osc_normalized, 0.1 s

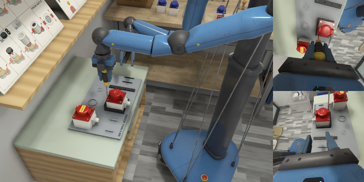R 412 -315 163, 43 64 -64, 83 -55 0, 47. L 581 -189 228, 1 0 -100, -75 66 -1, 30. Base. Camera 868 694 1025, -33 -64 -69, -89 46 -1

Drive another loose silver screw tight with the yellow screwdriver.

[0.000, 0.000, 0.000, 0.000, 0.000, 0.000, -0.01, 0.000, -0.001, 0.000, 0.012, 0.003, -0.324, 1.00, 0.000, 0.000, 0.000]
